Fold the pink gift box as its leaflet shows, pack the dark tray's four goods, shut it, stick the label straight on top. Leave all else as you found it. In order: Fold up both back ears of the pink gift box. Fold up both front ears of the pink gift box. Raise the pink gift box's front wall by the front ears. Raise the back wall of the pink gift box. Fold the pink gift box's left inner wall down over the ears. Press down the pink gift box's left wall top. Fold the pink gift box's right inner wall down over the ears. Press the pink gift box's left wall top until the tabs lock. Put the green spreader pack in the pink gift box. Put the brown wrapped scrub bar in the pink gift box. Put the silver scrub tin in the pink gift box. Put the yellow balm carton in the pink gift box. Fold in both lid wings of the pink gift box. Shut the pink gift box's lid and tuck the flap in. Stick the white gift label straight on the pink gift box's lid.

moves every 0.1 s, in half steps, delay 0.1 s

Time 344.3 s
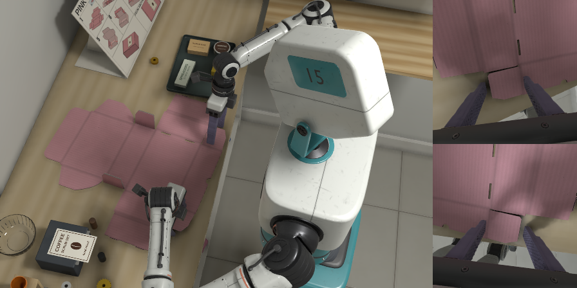C558 R510890505490596475534527590077e583809554 L483889432509596526534473590076e480825340

R495480489470500511500 L503482512528500488500
R495470489468500514500 L505472511534500487500
R494464484468500514500 L507466515534500487500
R491462481476500510500 L508462520524500490500
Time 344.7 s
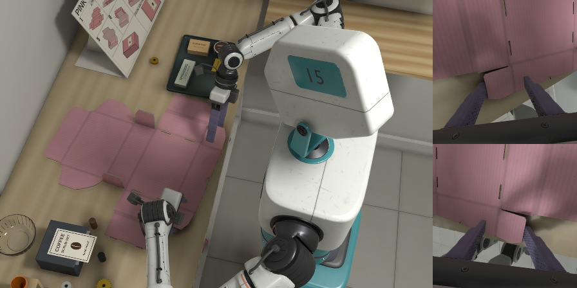C558 R509885502483588456531547582077e589805554 L483885435517588544531453582077e485826331

R487460471 L512460531e493494507
R482466457 L517466544503500500500e481496530
R480480449 L520480551e480504542
R480492446496500502500 L520490554504500498500
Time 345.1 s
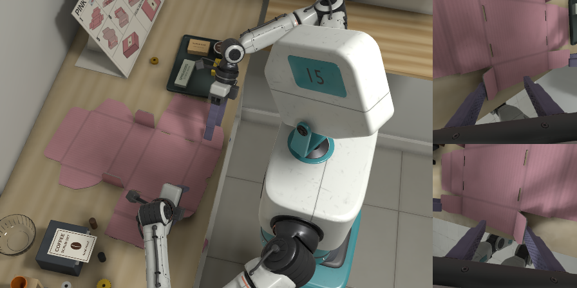C558 R506877495480582447529557577077e588805554 L487877443520582553529443577076e483826334

R479496443489500505500 L521494557511500495500
R479502443481500506500 L522504555519500494500
R482512450473500510500 L519514548527500490500
R485524462472500512500 L515524538528500488500
